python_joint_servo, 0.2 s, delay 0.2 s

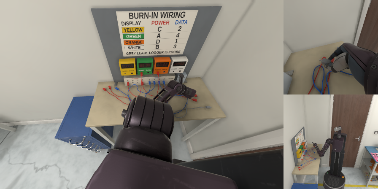R joints 11 18 121 107 135 64 -94, -179 -571 88, -25 -67 -70, -94 34 0, 4, tips 14 27 104, 13 50 105, 6 38 53, -8 36 47, -18 35 43. Torso joints 692. Base. Head -78 52. Camera 65 -76 606, 13 -60 -79, -98 -21 0
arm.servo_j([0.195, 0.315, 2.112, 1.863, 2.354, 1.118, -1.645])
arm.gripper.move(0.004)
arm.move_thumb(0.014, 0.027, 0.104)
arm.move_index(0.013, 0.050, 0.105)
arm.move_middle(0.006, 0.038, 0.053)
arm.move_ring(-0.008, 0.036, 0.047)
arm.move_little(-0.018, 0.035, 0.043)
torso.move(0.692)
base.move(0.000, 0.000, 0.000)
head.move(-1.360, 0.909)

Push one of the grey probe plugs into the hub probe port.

arm.servo_j([0.144, 0.244, 1.998, 1.888, 2.607, 1.097, -1.820])
arm.gripper.move(0.000)
arm.move_thumb(0.017, 0.049, 0.096)
arm.move_index(0.018, 0.029, 0.096)
